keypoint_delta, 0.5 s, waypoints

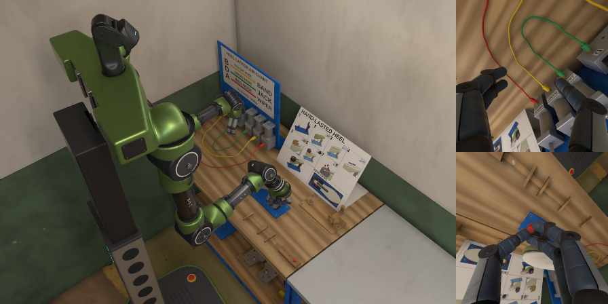R 108 1543 1185, -6 98 20, -97 -10 22, 0, tips 0 -12 144, 12 9 147, -12 -3 144. L -59 1545 1662, -8 100 3, 36 0 93, 80, tips 0 49 146, 12 -48 147, -12 -48 147. Base. Camera 2506, -4 72 69, 100 6 0

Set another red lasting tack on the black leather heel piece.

R457457650510500500503499509t500508497i500488495m500497498 L500500500502500504498500496t500500500i500500500m500500500 B500500500
